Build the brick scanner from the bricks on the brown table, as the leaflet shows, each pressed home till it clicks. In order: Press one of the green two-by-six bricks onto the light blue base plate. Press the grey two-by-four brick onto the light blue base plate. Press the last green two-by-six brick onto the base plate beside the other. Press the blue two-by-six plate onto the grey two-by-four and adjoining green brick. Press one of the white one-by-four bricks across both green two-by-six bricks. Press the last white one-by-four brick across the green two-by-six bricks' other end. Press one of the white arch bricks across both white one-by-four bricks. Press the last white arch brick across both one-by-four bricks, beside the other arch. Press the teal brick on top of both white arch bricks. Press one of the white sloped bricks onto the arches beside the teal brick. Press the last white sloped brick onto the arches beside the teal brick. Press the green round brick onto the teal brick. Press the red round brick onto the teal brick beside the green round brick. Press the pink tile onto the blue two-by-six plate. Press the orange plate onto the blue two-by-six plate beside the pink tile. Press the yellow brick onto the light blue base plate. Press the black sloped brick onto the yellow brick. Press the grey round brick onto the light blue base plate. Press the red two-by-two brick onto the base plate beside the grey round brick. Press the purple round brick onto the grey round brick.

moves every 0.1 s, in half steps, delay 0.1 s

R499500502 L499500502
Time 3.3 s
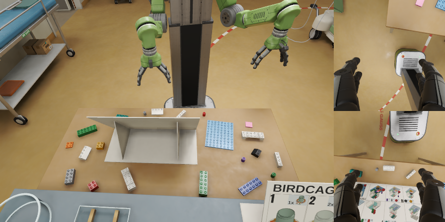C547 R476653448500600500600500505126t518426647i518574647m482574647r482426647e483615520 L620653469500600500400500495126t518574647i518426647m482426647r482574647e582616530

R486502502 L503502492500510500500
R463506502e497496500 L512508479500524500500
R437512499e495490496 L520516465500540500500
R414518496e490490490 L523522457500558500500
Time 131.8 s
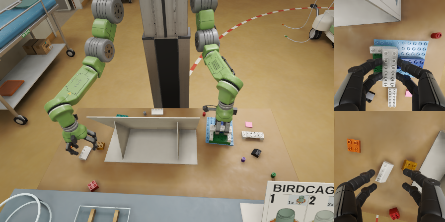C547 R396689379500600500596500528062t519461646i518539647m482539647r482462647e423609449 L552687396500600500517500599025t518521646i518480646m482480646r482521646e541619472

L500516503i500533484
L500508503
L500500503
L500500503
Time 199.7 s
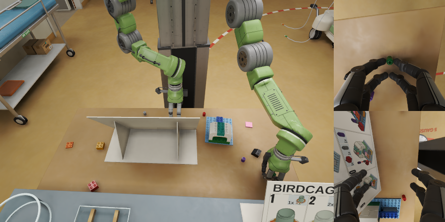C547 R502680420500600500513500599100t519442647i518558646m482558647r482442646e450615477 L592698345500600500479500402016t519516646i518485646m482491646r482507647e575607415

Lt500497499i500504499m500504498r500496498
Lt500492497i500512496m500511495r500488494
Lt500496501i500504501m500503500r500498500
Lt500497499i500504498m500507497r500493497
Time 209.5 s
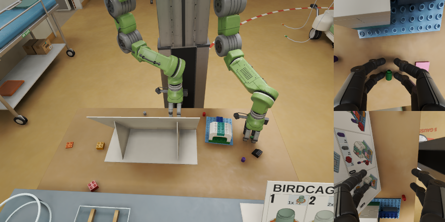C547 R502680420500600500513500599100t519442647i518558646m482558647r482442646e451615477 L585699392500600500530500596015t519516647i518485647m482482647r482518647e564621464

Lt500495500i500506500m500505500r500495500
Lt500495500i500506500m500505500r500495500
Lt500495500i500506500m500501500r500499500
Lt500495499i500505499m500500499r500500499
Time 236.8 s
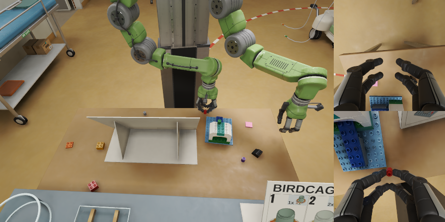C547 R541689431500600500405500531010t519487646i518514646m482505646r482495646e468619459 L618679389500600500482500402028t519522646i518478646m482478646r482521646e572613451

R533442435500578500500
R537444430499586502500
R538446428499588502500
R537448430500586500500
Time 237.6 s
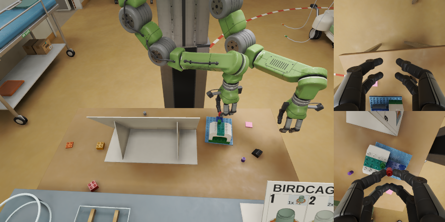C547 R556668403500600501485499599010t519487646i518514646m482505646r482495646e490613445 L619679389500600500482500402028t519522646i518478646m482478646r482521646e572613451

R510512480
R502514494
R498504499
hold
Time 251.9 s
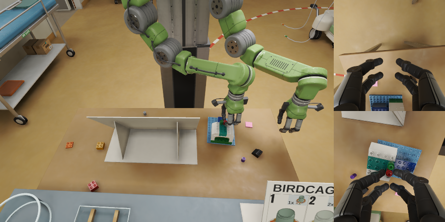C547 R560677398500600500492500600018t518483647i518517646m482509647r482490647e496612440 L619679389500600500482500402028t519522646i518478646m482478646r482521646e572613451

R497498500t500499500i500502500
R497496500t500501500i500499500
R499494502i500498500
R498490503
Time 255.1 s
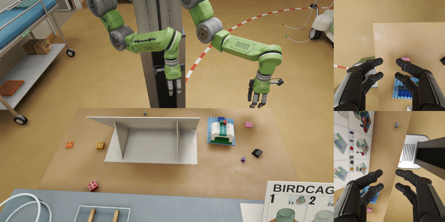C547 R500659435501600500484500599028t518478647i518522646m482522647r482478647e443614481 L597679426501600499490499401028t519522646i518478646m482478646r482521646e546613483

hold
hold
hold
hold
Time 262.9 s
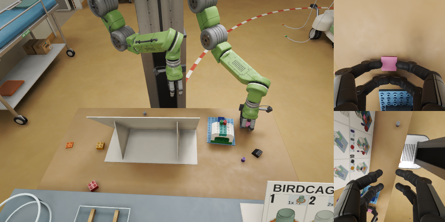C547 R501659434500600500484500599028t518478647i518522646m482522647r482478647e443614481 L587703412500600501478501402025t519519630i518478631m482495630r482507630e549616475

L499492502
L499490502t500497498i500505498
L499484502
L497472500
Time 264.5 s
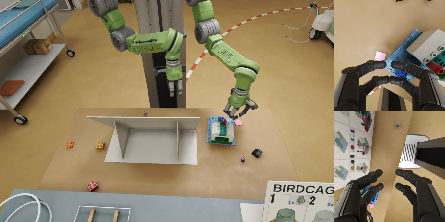C547 R501659434500600500484500599028t518478647i518522646m482522647r482478647e443614481 L571684412500600500414500449006t519509631i518487631m482494632r482507632e542613483

L508486503500486500500t500514501i500490500m500485499r500515499
L509488505500468500500t500516500i500485500m500482500r500518500
L509496505500448500500t500513501i500487500m500486500r500515500
L508504503500430500500r500509500
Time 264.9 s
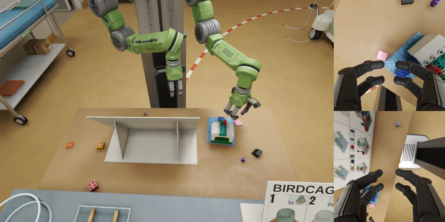C547 R501659434500600500484500599028t518478647i518522646m482522647r482478647e443614481 L572683412500600500420500440026t519522631i518480631m482480631r482520631e542613483

L506504502500418500500
L505506504500414500500
L505504504500414500500t500500499
L505504504501414498500
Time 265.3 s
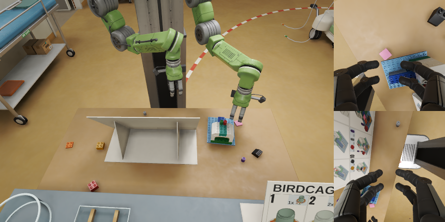C547 R501659434500600500484500599028t518478647i518522646m482522647r482478647e443614481 L574684413500600500464500407042t519529632i518472631m482472631r482529631e543614483

L505506504501412498500
L506506502498412499500
L505506504498414499500
L505506504500414500500
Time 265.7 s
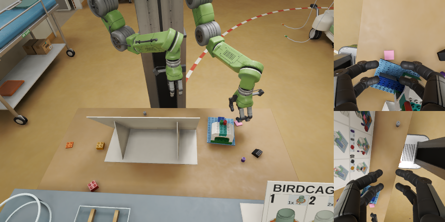C547 R501659434500600500484500599028t518478647i518522646m482522647r482478647e443614481 L575685413500600500526500403042t519529631i518472631m482472631r482529631e543616483

L503504502500414500500
L503504502500414500500
L505506504500412500500
L505506504500412500500
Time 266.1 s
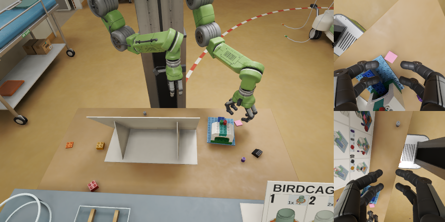C547 R501659434500600500484500599028t518478647i518522646m482522647r482478647e443614481 L576687413500600500577500436042t519529631i518472631m482472631r482529631e543617482

L504504501500414500500
L503506502500414500500
L505506504500412500500
L505506504500412500500
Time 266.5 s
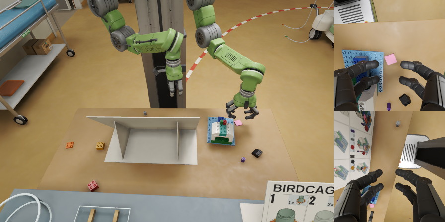C547 R501659434500600500484500599028t518478647i518522646m482522647r482478647e443614481 L578688414499600500600501494042t519529631i518472631m482472631r482529631e544618482

L503506502500412500500
L503506502500414500500
L503506502498414499500
L503504502498412499500
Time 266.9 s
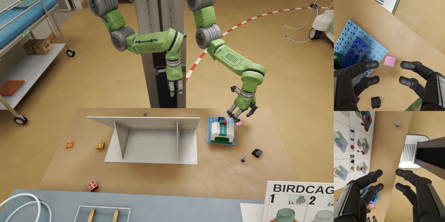C547 R501659434500600500484500599028t518478647i518522646m482522647r482478647e443614481 L579690414499600500584500554042t519529631i518472631m482472631r482529631e544619482

L505506504500412500500
L505506504500416500500
L503508502500418500500
L503506502500426500500
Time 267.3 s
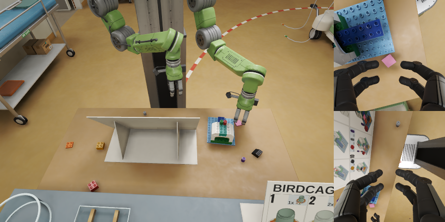C547 R501659434500600500484500599028t518478647i518522646m482522647r482478647e443614481 L580691414500600500537500593042t519529631i518472631m482472631r482529631e544620482

L503506502500436500500
L502510504500456500500
L503516502500474500500
L503514502
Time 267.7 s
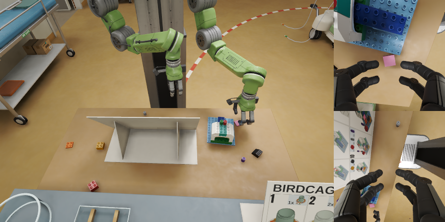C547 R501659434500600500484500599028t518478647i518522646m482522647r482478647e443614481 L581693414500600500492500600042t519529631i518472631m482472631r482529631e544620481

hold
L498500503
hold
hold
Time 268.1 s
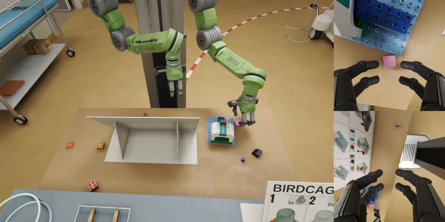C547 R501659434500600500484500599028t518478647i518522646m482522647r482478647e443614481 L581695414499600500488500599042t519529631i518472631m482472631r482529631e545621481

hold
L505506504500488500500
L511516506500480500500
L509528507498482499500
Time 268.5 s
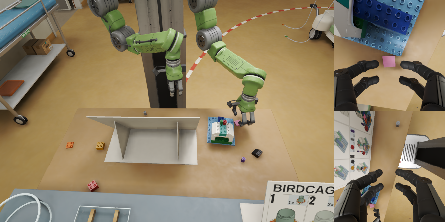C547 R501659434500600500484500599028t518478647i518522646m482522647r482478647e443614481 L581696415499600500485500599042t519529631i518472631m482472631r482529631e545621481

L506532505500488497500
L502528504
L500518503500498500500
L499510502
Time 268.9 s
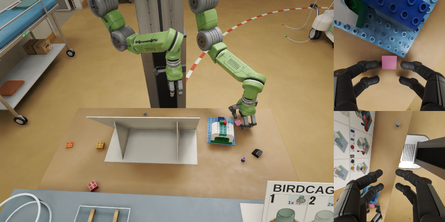C547 R501659434500600500484500599028t518478647i518522646m482522647r482478647e443614481 L583702416500600500476500597042t519529631i518472631m482472631r482529631e545621480

L500504500
hold
L499500502m500499500
Li500499500
hold
Lt500497500i500503500m500503500r500497500
Lt500494500i500505500m500505500r500495500
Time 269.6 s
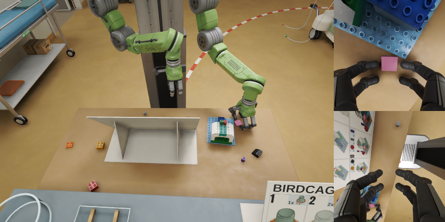C547 R501659434500600500484500599028t518478647i518522646m482522647r482478647e443614481 L583704415500600500475500597042t519529631i518471631m482471631r482529631e546621480

Lr500495500
Li500505500m500505500r500495500
L499500502t500498500i500505500m500505500r500495500
Li500505500m500505500r500495500
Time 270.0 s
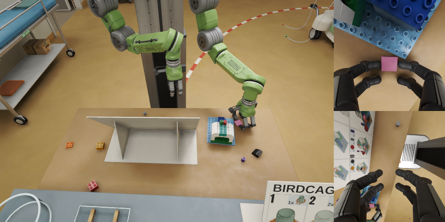C547 R501659434500600500484500599028t518478647i518522646m482522647r482478647e443614481 L583704415500600500475500597031t519523631i518476630m482476630r482524630e546621480

Lt500503500i500499500m500505500r500495500
Li500499500m500505500r500495500
Lt500502500m500505500r500495500
L499502502m500505500r500495500
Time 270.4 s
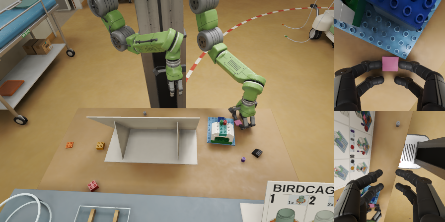C547 R501659434500600500484500599028t518478647i518522646m482522647r482478647e443614481 L583704415500600500475500597031t519525631i518478630m482482630r482518630e546621480

Lm500505500r500495500
L498500503m500505500r500495500
Lm500505500r500495500
L499500502m500505500r500495500
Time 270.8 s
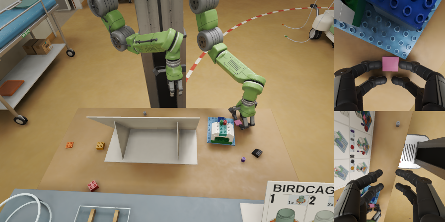C547 R501659434500600500484500599028t518478647i518522646m482522647r482478647e443614481 L583704415500600500475500597031t519525630i518478630m482488630r482512630e546621480

Lm500505500r500495500
Lm500505500r500495500
L499502502t500494499i500503499m500502499r500498499
Lt500491498i500507498m500505497r500495497
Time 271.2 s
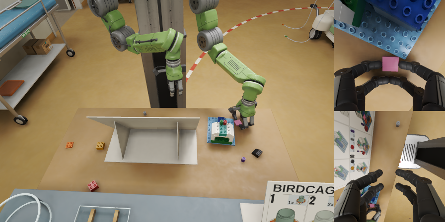C547 R501659434500600500484500599028t518478647i518522646m482522647r482478647e443614481 L583704415500600500475500597031t519525630i518478630m482493631r482507631e546621480

Lt500490497i500510496m500508495r500492495
hold
Lt500493498
Li500509497m500507496
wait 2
L500500500t500494498i500508497m500506496r500494496
L500498500t500495498i500507498m500505497r500495497
L500496500
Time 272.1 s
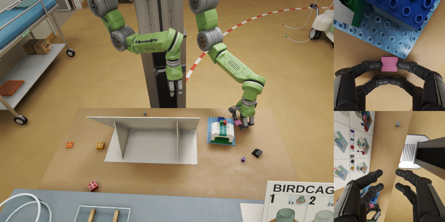C547 R501659434500600500484500599028t518478647i518522646m482522647r482478647e443614481 L583704416500600500475500597026t519520630i518479630m482494630r482506630e546621480

L499494502t500496499i500506499m500504498r500496498
L499494502
L499494502i500506498
L500492500
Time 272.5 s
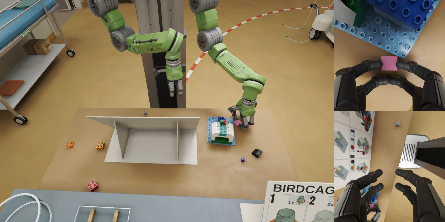C547 R501659434500600500484500599028t518478647i518522646m482522647r482478647e443614481 L583703416500600500475500597025t519520631i518479631m482494630r482506630e545621480

L500488500
L500476500
L504466501
L525466491
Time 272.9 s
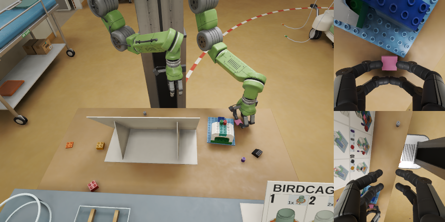C547 R501659434500600500484500599028t518478647i518522646m482522647r482478647e443614481 L583700415500600500475500597025t519520631i518479631m482494630r482506630e545621480

L542476482
L550494478
L548514481
L530526488
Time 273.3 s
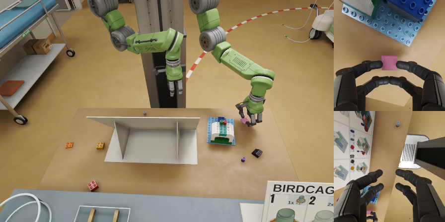C547 R501659434500600500484500599028t518478647i518522646m482522647r482478647e443614481 L590696412500600500475500597025t519520631i518479631m482494630r482506630e549620476

L512526494498500499500
L502518501
L498510503
L496504502t500496499i500504499m500506498r500494498
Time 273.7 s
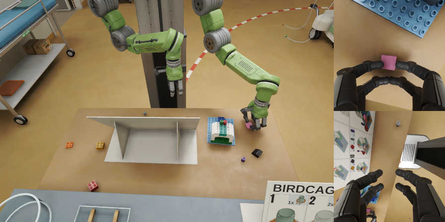C547 R501659434500600500484500599028t518478647i518522646m482522647r482478647e443614481 L595701410500600500475500597019t519518630i518483629m482494630r482506630e552619472

L499504502
Lt500495501i500502502m500502500r500498500
L499500502t500495502i500502502m500502500r500498500
Li500503502
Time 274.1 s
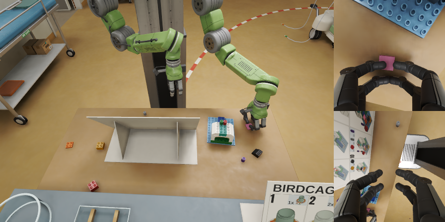C547 R501659434500600500484500599028t518478647i518522646m482522647r482478647e443614481 L595702411500600500475500597011t519513629i518486629m482494631r482506631e552619472

L499494502500502500500t500504501i500499501m500492499r500508499
L497478500500506500500t500512501i500491501m500486499r500514499
L497464500500516500500t500516500i500486500m500482499r500518499
L494470501500540500500t500514500i500486500m500483500r500516500
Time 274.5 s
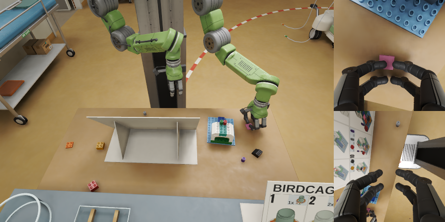C547 R501659434500600500484500599028t518478647i518522646m482522647r482478647e443614481 L595701410500600500477500597014t519516631i518485631m482488631r482513631e552619472

L494482501500564500500m500489500
L493490499500582500500t500503500
L494490498500588500500
L494492498500592500500r500501500
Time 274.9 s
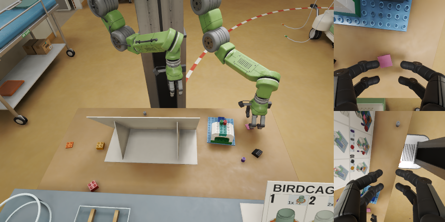C547 R501659434500600500484500599028t518478647i518522646m482522647r482478647e443614481 L594696410500600500518500598041t519529631i518472631m482472631r482528631e551619473

L493492499500592500500
L492492501500592500500
L493492499500592500500
L493494499500592500500
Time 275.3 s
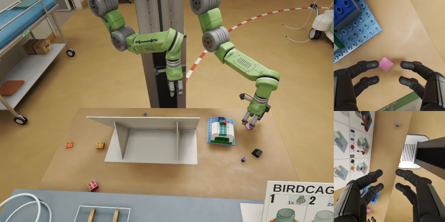C547 R501659434500600500484500599028t518478647i518522646m482522647r482478647e443614481 L593695410500600500574500567042t519529631i518471631m482471631r482529631e551618473

L491494498500592500500
L491494498500592500500
L491496498500592500500
L491496498498592499500
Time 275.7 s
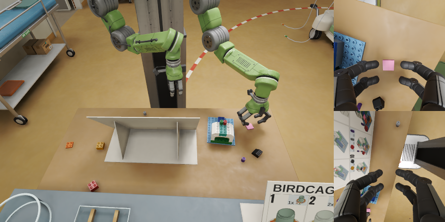C547 R501659434500600500484500599028t518478647i518522646m482522647r482478647e443614481 L591694409499600500600501507041t519529631i518471631m482471631r482529631e551618473

L491496498498592499500
L491496498500592500500
L490496497500590500500
L488498499500590500500
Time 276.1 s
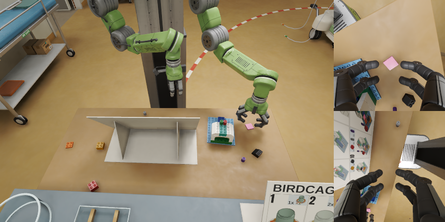C547 R501659434500600500484500599028t518478647i518522646m482522647r482478647e443614481 L590693408500600500583500444041t519529631i518471631m482471631r482529631e550617473

L490498500500586500500
L491498498500576500500
L491500498498560499500
L491508498498538499500
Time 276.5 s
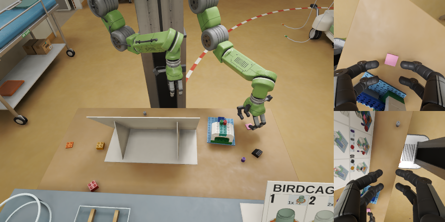C547 R501659434500600500484500599028t518478647i518522646m482522647r482478647e443614481 L588693408500600501535501406041t519529631i518471631m482471631r482529631e550616473

L493512499500522500500
L494508501
L497502500
hold
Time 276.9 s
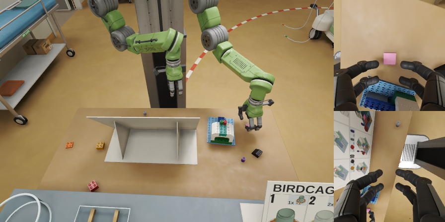C547 R501659434500600500484500599028t518478647i518522646m482522647r482478647e443614481 L587695407500600500516500401041t519529631i518471631m482471631r482529631e549616473

hold
L499518502
L497536500500498500500
L497538500
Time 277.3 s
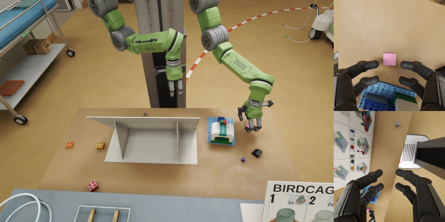C547 R501659434500600500484500599028t518478647i518522646m482522647r482478647e443614481 L586698407500600500517501401042t519529631i518471631m482471631r482529631e550617472

L499528502
L499516502
L499506502
L499500502
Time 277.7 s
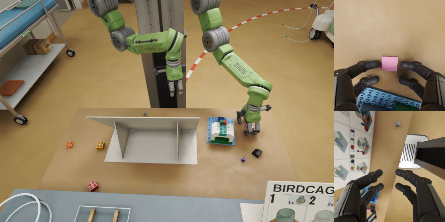C547 R501659434500600500484500599028t518478647i518522646m482522647r482478647e443614481 L586703407500600501517501402041t519529631i518471631m482471631r482529631e550617471

hold
hold
hold
Lt500494500i500505500m500505500r500495500
L499500502
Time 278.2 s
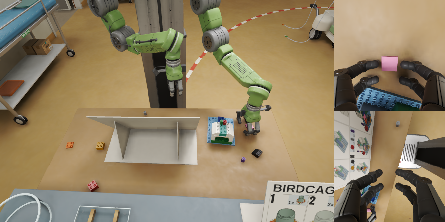C547 R501659434500600500484500599028t518478647i518522646m482522647r482478647e443614481 L586704407500600500517500402041t519529631i518472631m482471631r482529631e550617471

Li500505500m500505500r500495500
L499502502i500505500m500505500r500495500
Lt500499500i500505500m500505500r500495500
L499504502t500501500i500501500m500505500r500495500
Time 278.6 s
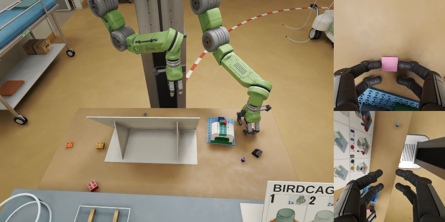C547 R501659434500600500484500599028t518478647i518522646m482522647r482478647e443614481 L586704407500600500517500402029t519523631i518478631m482478631r482522630e550617471

Lt500503500i500499500m500505500r500495500
L499502502m500505500r500495500
Lm500505500r500495500
Lm500505500r500495500
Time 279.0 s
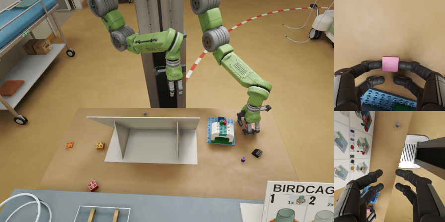C547 R501659434500600500484500599028t518478647i518522646m482522647r482478647e443614481 L586704407500600500517500402031t519525630i518478630m482484630r482516630e551617471

Lm500505500r500496500
Lm500505500r500496500
Lm500505500r500496500
Lm500504500r500496500
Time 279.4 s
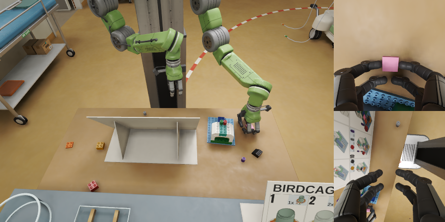C547 R501659434500600500484500599028t518478647i518522646m482522647r482478647e443614481 L586704407500600500517500402031t519525630i518478630m482489630r482511630e551617471

Lm500504500r500496500
L498502503m500504501r500496501
Lt500496500i500501500m500500501r500500501
Lt500493499i500504499m500503498r500497498
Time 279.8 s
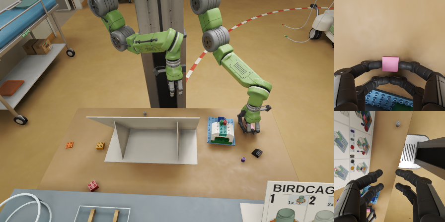C547 R501659434500600500484500599028t518478647i518522646m482522647r482478647e443614481 L586704407500600500517500402031t519525630i518478630m482493631r482507631e551617471

Lt500491498i500508497m500506496r500494496
Lt500492498i500510496m500508495r500492495
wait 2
Lt500495498i500508498m500506497r500494497
L498500503i500507498m500505497r500495497
L498498503m500505498r500495498
